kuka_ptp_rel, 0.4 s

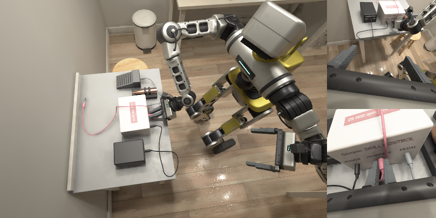R joints 101 8 -128 108 -140 83 132, 504 -63 47, 79 -21 -58, -26 -96 0, 12. L joints -27 61 79 142 -61 87 -3, 270 284 279, 57 -55 -61, -68 -73 2, 110. Torso joints 325. Base. Camera 630 281 903, -20 -37 -91, -91 42 3

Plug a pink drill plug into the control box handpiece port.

R: PTP_REL {A1 0.29, A2 -0.03, A3 0.47, A4 1.18, A5 0.46, A6 0.92, A7 0.27}
R: GRIP(23.2)
L: PTP_REL {A1 0.10, A2 -0.20, A3 0.26, A4 0.10, A5 0.19, A6 0.21, A7 0.02}
SET_base({forward 0.3, left 0.0, turn_left 0.00})
